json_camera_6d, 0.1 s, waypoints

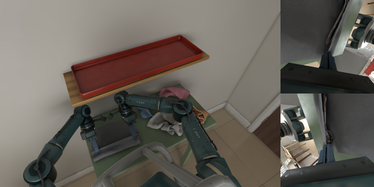R -36 215 869, 28 94 22, -35 -12 93, 2. L -221 282 833, 28 94 22, 34 12 -93, 2. Base. Camera 836, -1 -67 -75
{"right": {"position": [-0.036, 0.215, 0.869], "rotation": [-0.895, 0.334, -0.294, -0.349, -0.117, 0.930], "gripper": 0.002}, "left": {"position": [-0.221, 0.282, 0.833], "rotation": [0.898, -0.331, 0.290, 0.344, 0.115, -0.932], "gripper": 0.002}, "base": [0.000, 0.000, 0.000]}

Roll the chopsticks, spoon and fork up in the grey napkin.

{"right": {"position": [-0.035, 0.215, 0.869], "rotation": [-0.895, 0.336, -0.293, -0.348, -0.117, 0.930], "gripper": 0.020}, "left": {"position": [-0.221, 0.282, 0.833], "rotation": [0.895, -0.340, 0.289, 0.344, 0.113, -0.932], "gripper": 0.020}, "base": [0.000, 0.000, 0.000]}
